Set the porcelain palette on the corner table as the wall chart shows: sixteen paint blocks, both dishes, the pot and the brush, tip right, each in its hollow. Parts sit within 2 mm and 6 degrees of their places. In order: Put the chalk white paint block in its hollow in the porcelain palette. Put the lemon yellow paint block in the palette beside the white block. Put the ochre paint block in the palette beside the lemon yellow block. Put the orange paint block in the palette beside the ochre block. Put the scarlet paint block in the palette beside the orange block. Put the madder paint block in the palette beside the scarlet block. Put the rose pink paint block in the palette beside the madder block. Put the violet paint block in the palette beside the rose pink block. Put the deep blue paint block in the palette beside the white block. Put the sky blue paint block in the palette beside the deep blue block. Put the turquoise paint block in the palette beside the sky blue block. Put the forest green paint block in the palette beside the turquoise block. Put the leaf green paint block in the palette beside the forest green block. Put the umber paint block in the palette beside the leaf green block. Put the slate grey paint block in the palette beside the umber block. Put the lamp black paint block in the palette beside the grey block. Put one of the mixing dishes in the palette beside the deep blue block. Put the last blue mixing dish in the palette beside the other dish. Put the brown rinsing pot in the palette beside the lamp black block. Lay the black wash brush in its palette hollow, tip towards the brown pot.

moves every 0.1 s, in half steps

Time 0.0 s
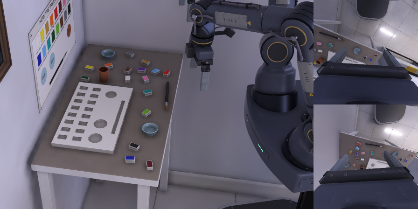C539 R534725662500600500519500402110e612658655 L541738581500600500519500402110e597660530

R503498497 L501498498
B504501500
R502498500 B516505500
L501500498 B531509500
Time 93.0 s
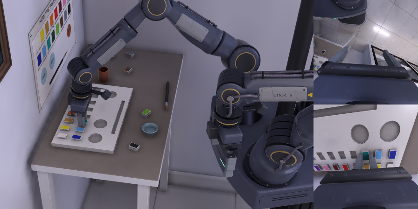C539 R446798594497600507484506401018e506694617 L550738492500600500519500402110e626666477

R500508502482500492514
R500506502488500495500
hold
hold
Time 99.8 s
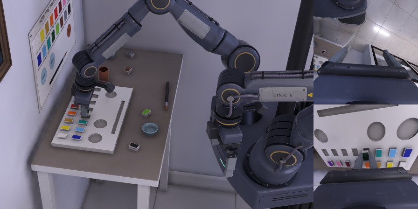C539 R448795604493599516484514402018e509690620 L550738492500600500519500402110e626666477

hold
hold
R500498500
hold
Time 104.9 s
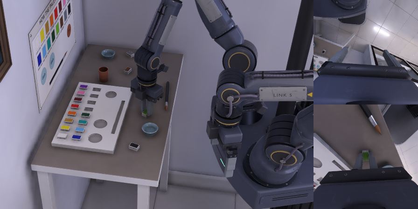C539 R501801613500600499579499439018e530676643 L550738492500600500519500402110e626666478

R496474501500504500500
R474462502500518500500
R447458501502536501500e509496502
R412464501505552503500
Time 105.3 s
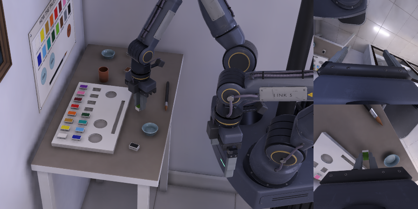C539 R494794613500600501567500426018e533674643 L550738492500600500519500402110e626666478

R388476505507562504500
R375486504508566506500
R375496504510564508500
R375500504509564510500
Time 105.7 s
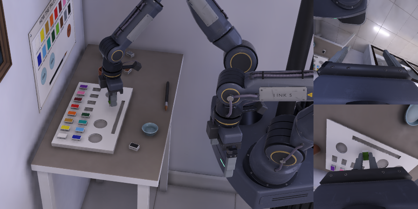C539 R468791614498600507527507404018e523680637 L550738492500600500519500402110e626666478

R379504503509564512500
R402510504510558514500
R433516502509548512500
R467514502506530509500
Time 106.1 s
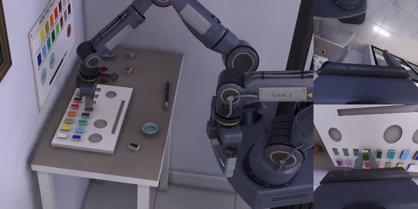C539 R450794615494599515488514402018e512688628 L550738492500600500519500402110e626666477

R490510500503514505500
hold
hold
R502500501
hold
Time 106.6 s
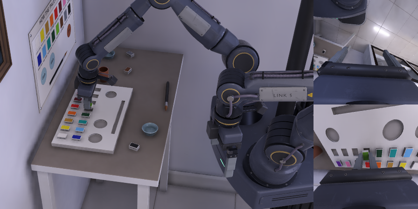C539 R449795615493599516484515402018e511689626 L550738492500600500519500402110e626666477

hold
R502498500
R502502500500500500504
R500510500
R502512500
R505508497
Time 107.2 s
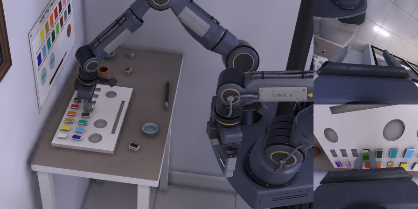C539 R449797615494599516484515402018e510690626 L550738492500600500519500402110e626666477

R507504494493500498500
R505504495484500494500
R502504500477500491500
R500508502477500491500
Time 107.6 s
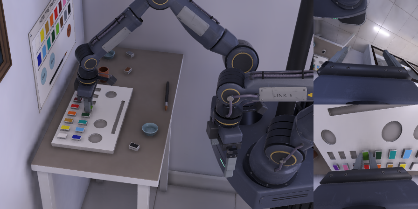C539 R449798614497600507485506401018e510692631 L550738492500600500519500402110e626666477

R500506502484500494514
R500502502
hold
hold
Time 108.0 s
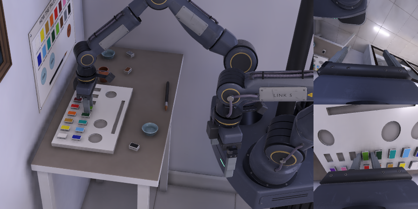C539 R449799614500600499485500401032e510694634 L550738492500600500519500402110e626666477

hold
hold
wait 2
R502486500
R503472503500498500500
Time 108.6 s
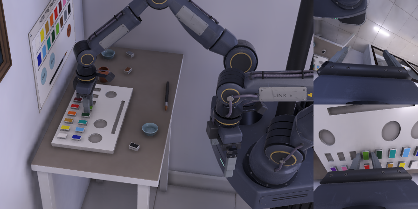C539 R449797614500600500485500401032e510694634 L550738492500600500519500402110e626666477

R514458521500486500500
R526452545500470500500e535472541
R539456575500458500500
R548466595500450500500
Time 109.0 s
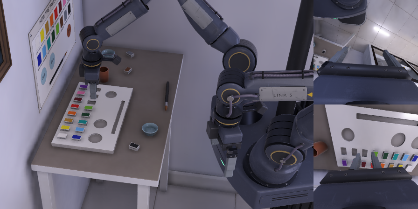C539 R455789626500600500508500400032e517688641 L550738492500600500519500402110e626665477

R555480606500448500500
R555490608500446500500
R558496609500446500500
R558498609500446500500
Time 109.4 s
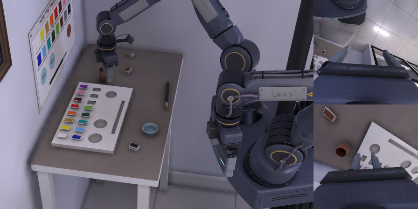C539 R466787648500600500544500410032e529684653 L550738492500600500519500402110e626665478

R558500611500446500500
R556506610500444500500
R555516606500446500500
R554528600502448500500
